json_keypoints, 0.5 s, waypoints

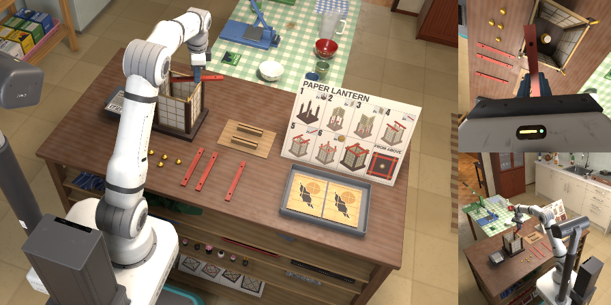R 640 10 267, 0 0 -100, 90 43 0, 17. Base. Camera -476 -407 1282, 63 16 -76, 31 -95 6
{"arm": {"points": [640.5, 10.2, 387.1, 623.7, 2.3, 267.1, 656.9, 18.0, 267.1]}, "base": [0.0, 0.0, 0.000]}

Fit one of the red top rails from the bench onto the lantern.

{"arm": {"points": [721.2, 83.5, 382.1, 711.1, 84.4, 262.1, 731.3, 84.0, 262.1]}, "base": [-0.1, 0.0, 0.000]}
